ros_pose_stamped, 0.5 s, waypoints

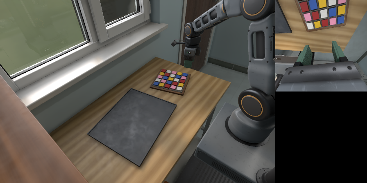R 431 -194 187, 0 0 -100, 28 -96 0, 60. Base. Camera 106 545 689, 54 -51 -67, -75 -66 -9
pose: {position: {x: 0.4311, y: -0.1945, z: 0.1870}, orientation: {x: 0.990, y: 0.142, z: 0.000, w: 0.001}}
gripper: {position: 0.0602}
base: {forward: 0.0000, left: 0.0000, turn_left: 0.000}

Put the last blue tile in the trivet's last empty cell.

pose: {position: {x: 0.3673, y: -0.1612, z: 0.1877}, orientation: {x: 0.990, y: 0.142, z: -0.002, w: -0.002}}
base: {forward: 0.0000, left: 0.0000, turn_left: -0.001}
